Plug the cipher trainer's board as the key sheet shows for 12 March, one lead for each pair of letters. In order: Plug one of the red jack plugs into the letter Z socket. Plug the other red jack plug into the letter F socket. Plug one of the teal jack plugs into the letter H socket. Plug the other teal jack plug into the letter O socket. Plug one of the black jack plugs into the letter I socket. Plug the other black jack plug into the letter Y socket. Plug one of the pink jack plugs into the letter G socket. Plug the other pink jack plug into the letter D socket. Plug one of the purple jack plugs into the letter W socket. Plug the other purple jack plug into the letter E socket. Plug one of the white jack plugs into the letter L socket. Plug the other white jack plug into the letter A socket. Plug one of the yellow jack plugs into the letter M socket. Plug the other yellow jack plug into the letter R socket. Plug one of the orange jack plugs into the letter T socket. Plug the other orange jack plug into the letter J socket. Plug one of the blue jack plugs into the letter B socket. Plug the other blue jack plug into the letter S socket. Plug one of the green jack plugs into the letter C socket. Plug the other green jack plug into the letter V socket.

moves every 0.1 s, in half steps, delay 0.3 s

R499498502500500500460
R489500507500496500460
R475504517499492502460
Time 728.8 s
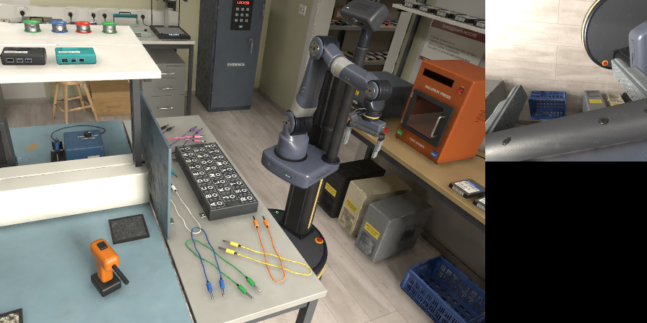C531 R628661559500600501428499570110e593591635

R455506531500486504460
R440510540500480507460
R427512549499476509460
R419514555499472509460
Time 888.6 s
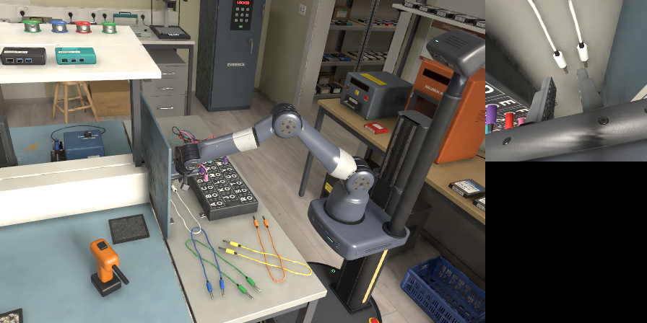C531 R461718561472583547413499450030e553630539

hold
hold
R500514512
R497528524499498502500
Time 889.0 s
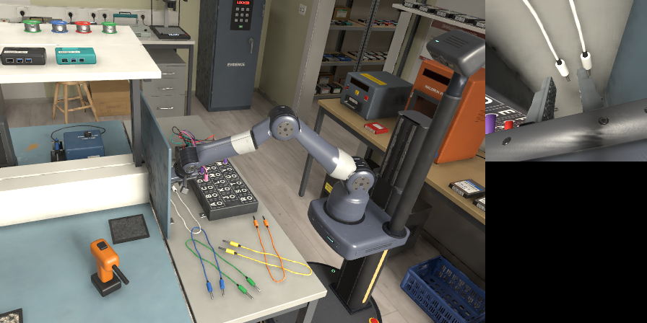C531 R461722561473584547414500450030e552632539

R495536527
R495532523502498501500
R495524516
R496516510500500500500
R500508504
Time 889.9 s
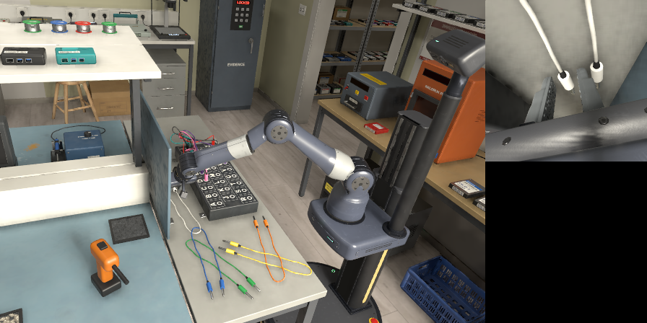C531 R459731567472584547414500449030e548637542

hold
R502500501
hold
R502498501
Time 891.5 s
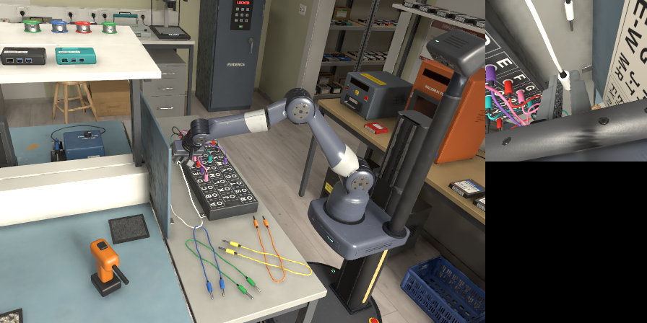C531 R462698567463583542413485453013e562617544

R542454508466510498500
R542470508465510495500
R541486506464510494500
R541492506465508495500
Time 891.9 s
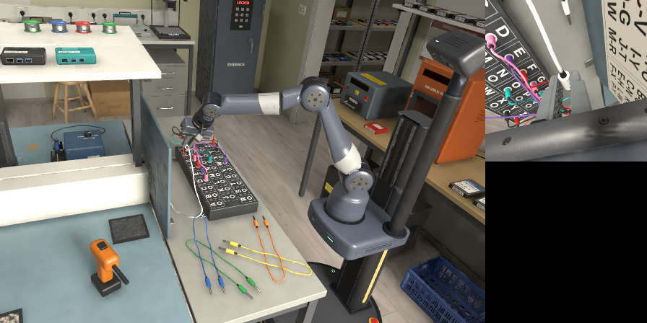C531 R470680568462589525410472466013e574608549

R539498505466506493500
R539500505466508493500
R537502504465508492500
R537500504464506494500
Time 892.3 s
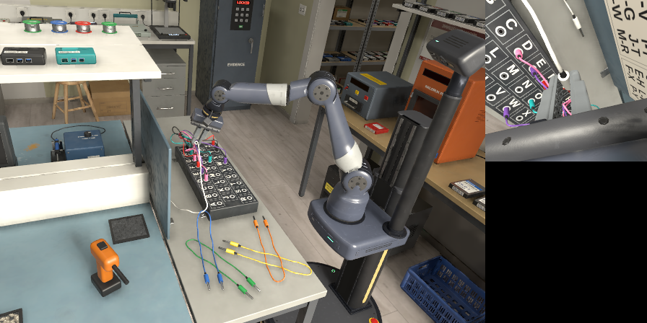C531 R479677569466594503408468480013e580603554

R537500504465506495500
R537500504465508495500
R536504503465508495500
R535508505466508498500
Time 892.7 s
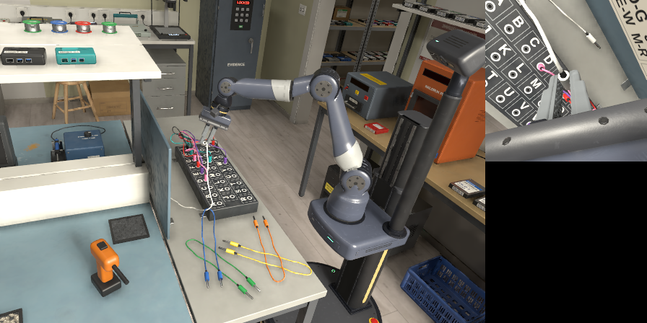C531 R487677570470593480405468494013e583602559

R534510502466508498500
R534512502465508495500
R531518503465510495500
R529524502465510495500
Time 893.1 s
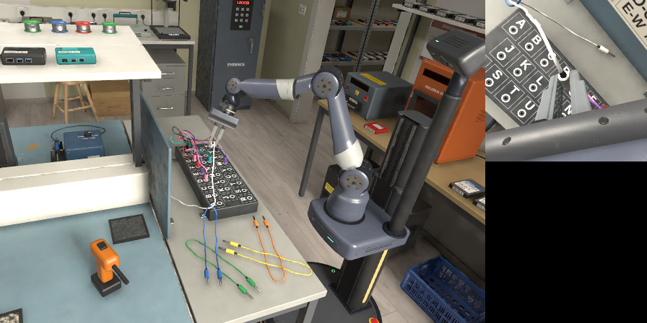C531 R494678571470586458405470508013e586601563

R529528502466510493500
R527536502466510493500
R524548503468510492500
R522558502470510488500
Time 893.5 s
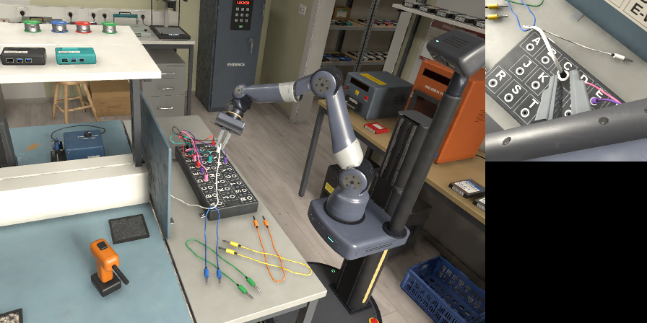C531 R501683571468573440405477522013e587602569

R519566500473510486500
R512568500480506487500
R507556500487504490500
R504540500493502493500
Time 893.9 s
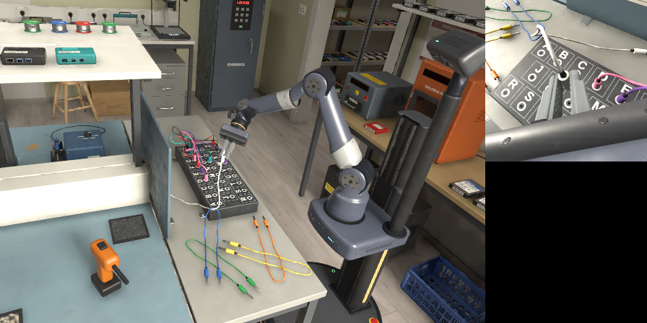C531 R506694571468559426406491534013e583607576

R503520499
hold
hold
hold
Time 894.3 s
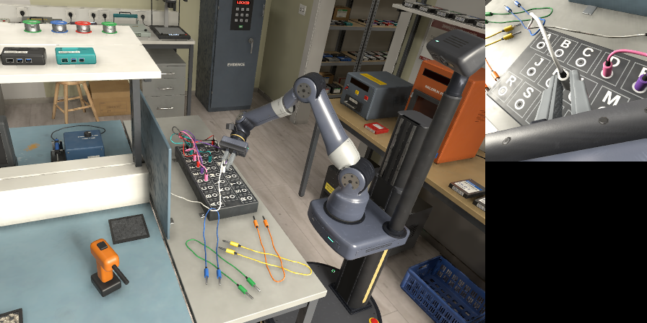C531 R507705571469554422407500537013e576614582

hold
R501498498
R502498497
hold
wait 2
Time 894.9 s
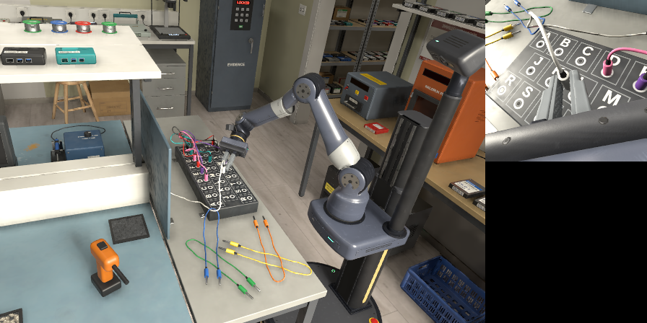C531 R507705571469554422407500537013e576615582

R502504501497500501500
R503510502493500503500
R503510502493500503500
R503510499
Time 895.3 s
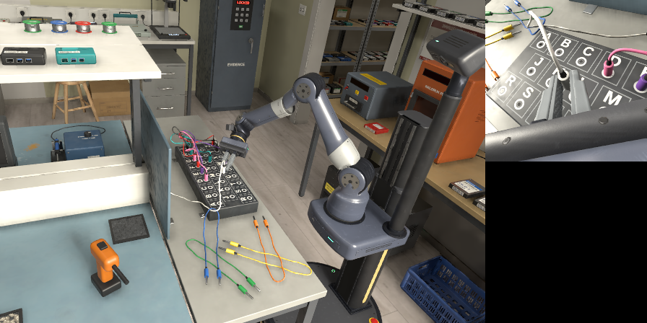C531 R507705571469554422407500537013e576614582

R501510498
R501514498
R500516500
R501514498
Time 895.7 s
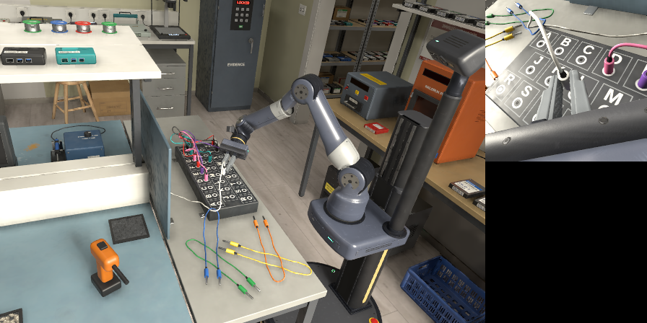C531 R508707571468551420407500537013e575616584

R503508499
hold
hold
hold
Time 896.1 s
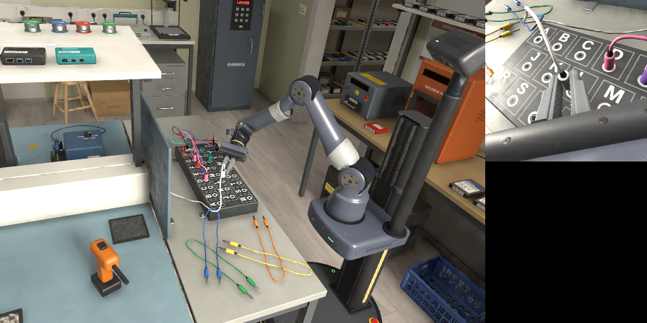C531 R507710571469551420407500536013e573618585

R500508500
R500518500
R500524500
R500528500
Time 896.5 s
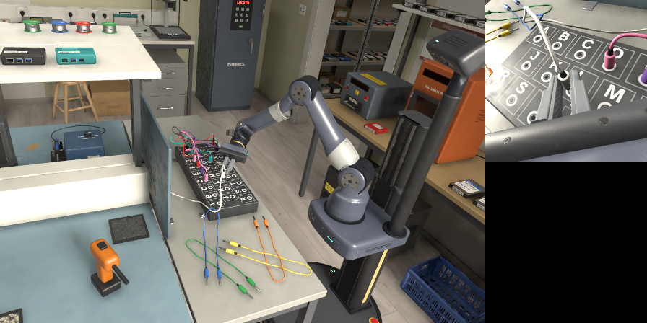C531 R508710571468551420407500537013e573618585

R502528501
R502534501
R502534501
R502526501
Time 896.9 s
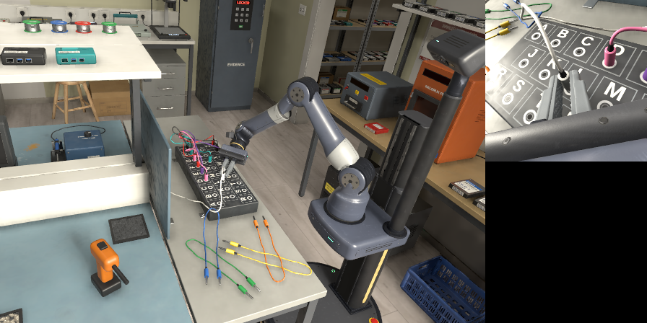C531 R507713571468550419407499536013e572620586

hold
R502514501
R502508501
R502500501
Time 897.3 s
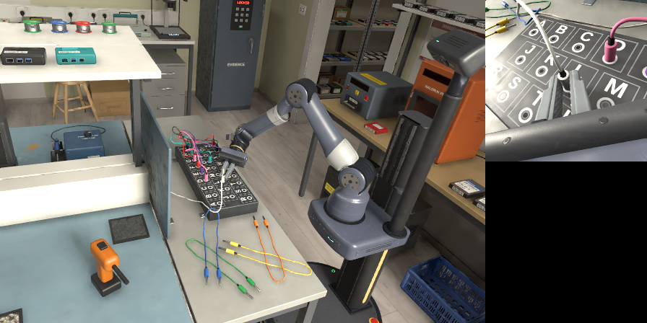C531 R507716571468549419407499536013e571622587

R502496501
R502494501
R503492502
hold
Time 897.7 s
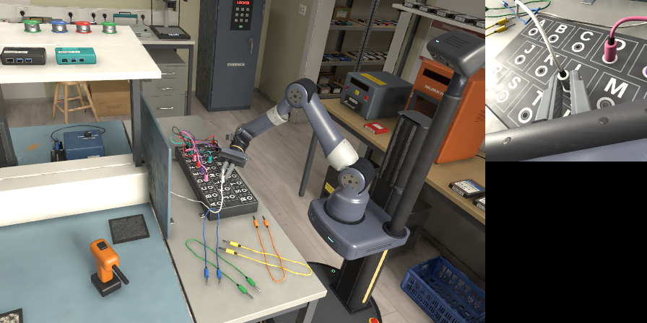C531 R507716571468550419407500537013e571622586

hold
R502492504500500500514
hold
hold
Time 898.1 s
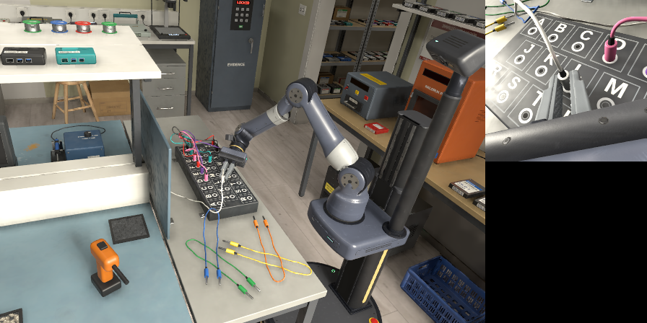C531 R507716571468551420407500537013e571621586

hold
R502494504
R508482514
R513464529
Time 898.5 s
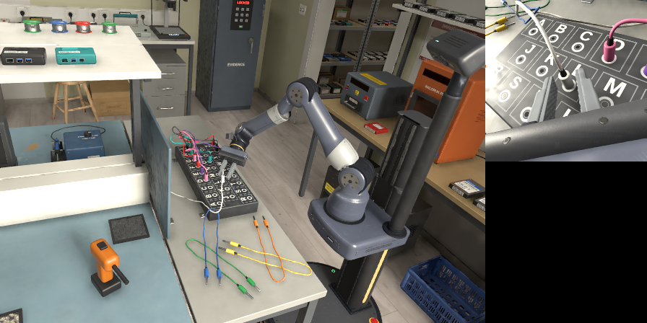C531 R507715572468551420407500537027e572621586

R516446538
R517430544500500500503
R519418545
R512416533505498503500
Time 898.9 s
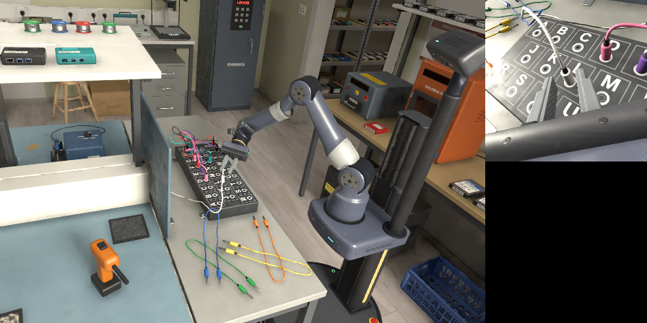C531 R509709576468551420407500537027e574619587

R499420516516494508500
R488432500526492511500
R480452490530490512500
R477466488531488510500
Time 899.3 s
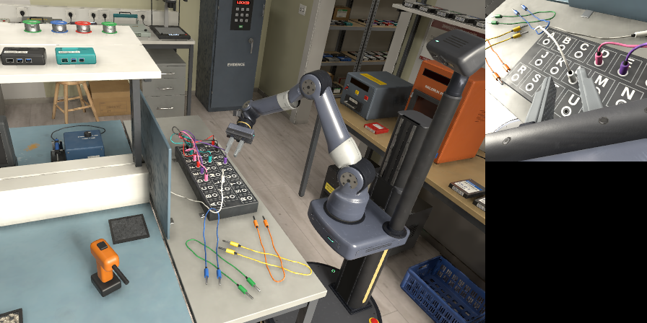C531 R512692584468554422407497536030e582612586

R474476489532488508500
R472482488534488509500
R471484486532488508500
R472488485532488508500
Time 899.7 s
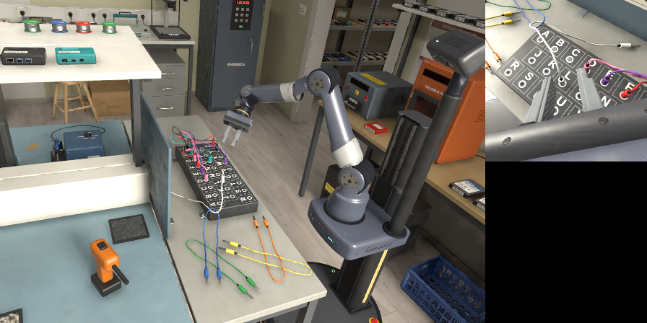C531 R508683583470568433405483526030e587605578

R471490486532488508500
R471492486532488508500
R469492485532486508500
R470492484532486508500
